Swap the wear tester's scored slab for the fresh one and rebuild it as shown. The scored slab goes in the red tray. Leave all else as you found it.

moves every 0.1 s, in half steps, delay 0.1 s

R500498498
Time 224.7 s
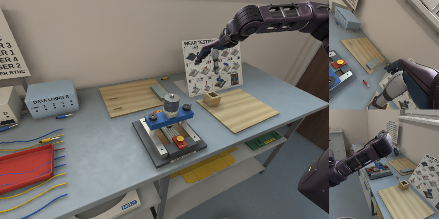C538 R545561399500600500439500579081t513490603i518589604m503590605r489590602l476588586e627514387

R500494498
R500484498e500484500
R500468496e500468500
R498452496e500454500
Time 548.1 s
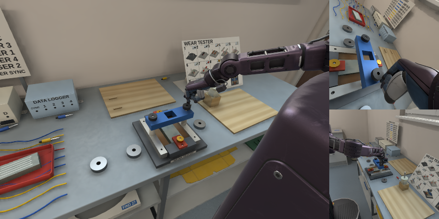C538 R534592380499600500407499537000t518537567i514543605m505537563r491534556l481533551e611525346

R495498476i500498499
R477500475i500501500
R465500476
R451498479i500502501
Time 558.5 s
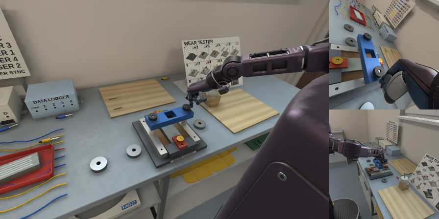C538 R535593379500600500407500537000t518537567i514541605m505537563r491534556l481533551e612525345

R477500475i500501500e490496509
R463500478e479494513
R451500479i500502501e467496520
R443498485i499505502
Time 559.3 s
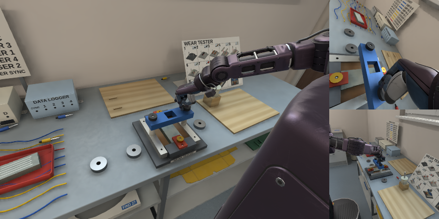C538 R523593374500600500407500537000t517536568i515538604m505537563r491534556l481533551e605525349

R523498519i500502501
R535498518i500502501
R547500517i500501500
R553500513
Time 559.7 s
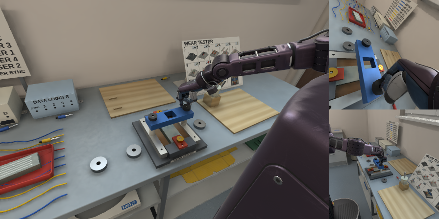C538 R526593378500600500407500537000t518537568i514547607m505537563r491534556l481533551e606525348

R552502503
R546498492i501491498
R527478487i501492497
R508462494500498498500i500498499
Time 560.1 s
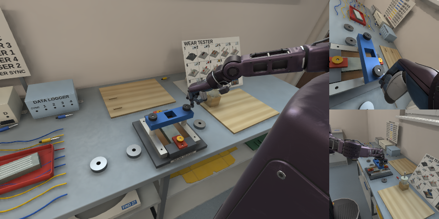C538 R536593379500600500407500537000t518537567i515540605m505537563r491534556l481533551e613525345

R496464498500486498500i500501500
R496478500500472500500i499504501
R496488498500462500500i500503501
R494490496500458500500i500501500
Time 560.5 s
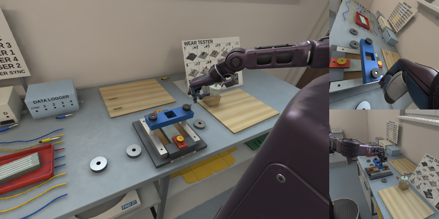C538 R536587379500600500403500526000t517537567i515538604m505537563r491534556l481533551e614524344

R490490495500458500500i500501501e483504511
R488492495500458500500e481504513
R486494493500458500500e477504513
R484496493500458500500i499502501
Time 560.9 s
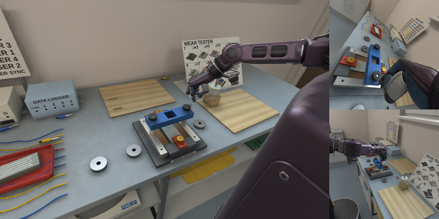C538 R534586378500600500400500499000t518537567i515539604m505537563r491534556l481533551e611524346

R482496493500458500500
R479498491500458500500
R479500491500460500500
R479500491500464500500
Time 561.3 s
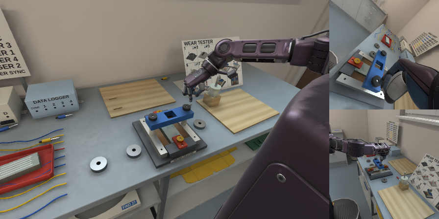C538 R531585377500600500404500471000t518537567i514540605m505537563r491534556l481533551e605526349

R484500493500474500500
R490500495500484500500
hold
hold
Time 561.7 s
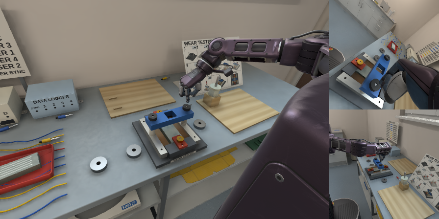C538 R528586376499600500410499456000t518537567i514540605m505537563r491534556l481533551e600528351

hold
Rt500500502i500503501
Rt499498515i499515504m499501510
Rt497484532i501532504m499510528
Rt496465533i504539500m499535539
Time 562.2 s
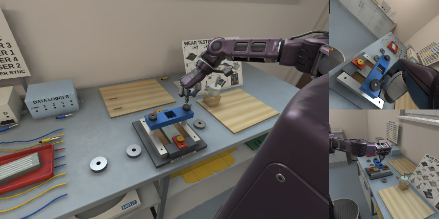C538 R528586376499600500410499456000t517536577i514548607m505536569r491534556l481533551e600528351

Rt496456520i504533497m501547530l501500500
Rt498469506i505522496m501540514
Rt499483498m501523502
hold
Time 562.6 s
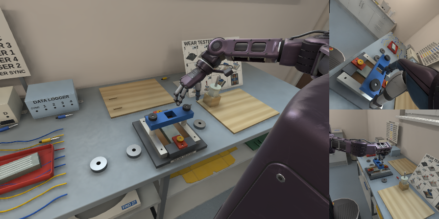C538 R528586376499600500410499456079t513494604i519585606m505584606r491534556l482533551e600528351

Rt500497499
R498502498t500510501i500493501m500494500
R498510496t500514501i500488501m500488500
R498518496502500498500t500514500i500489500
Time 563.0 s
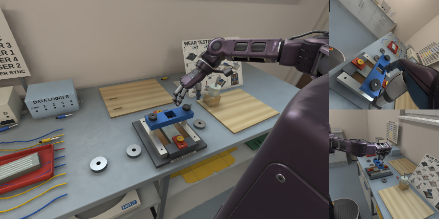C538 R528586376499600500410499456077t512495604i520584606m505585606r491534556l482533551e600528351

Rt500511500i500494499m500489500
R500506498t500506500i500493499m500494500
Ri500496500m500495500
Ri500496500m500496500
